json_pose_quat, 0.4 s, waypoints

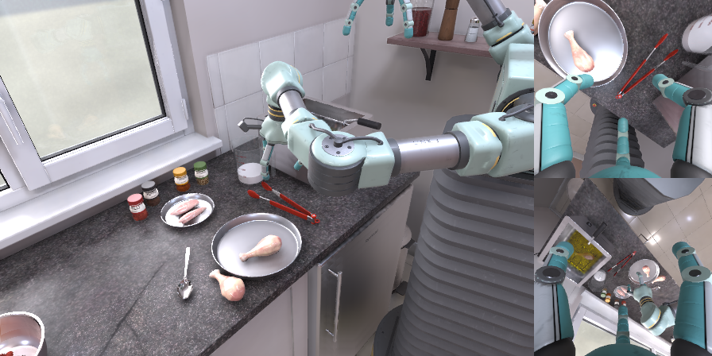R 382 35 1434, 0 0 -100, 0 100 0, 142, tips 0 -82 147, 71 41 147, -71 41 147. L 570 241 1120, 14 -5 -99, 84 -52 14, 93, tips 0 54 147, 47 -27 146, -47 -27 147. Camera 166 945 1613, 44 -71 -55, -87 -49 -6
{"right": {"position": [0.382, 0.035, 1.434], "rotation": [0.001, 0.000, -1.000, 0.001], "gripper": 0.142, "thumb": [0.000, -0.082, 0.147], "index": [0.071, 0.041, 0.147], "middle": [-0.071, 0.041, 0.147]}, "left": {"position": [0.570, 0.241, 1.120], "rotation": [0.054, 0.870, 0.488, 0.047], "gripper": 0.093, "thumb": [0.000, 0.054, 0.147], "index": [0.047, -0.027, 0.146], "middle": [-0.047, -0.027, 0.147]}}

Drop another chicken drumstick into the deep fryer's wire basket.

{"right": {"rotation": [0.000, 0.000, -1.000, 0.000]}, "left": {"position": [0.542, 0.345, 1.007], "rotation": [0.004, 0.786, 0.619, 0.005], "thumb": [0.000, 0.055, 0.147], "middle": [-0.048, -0.028, 0.147]}}
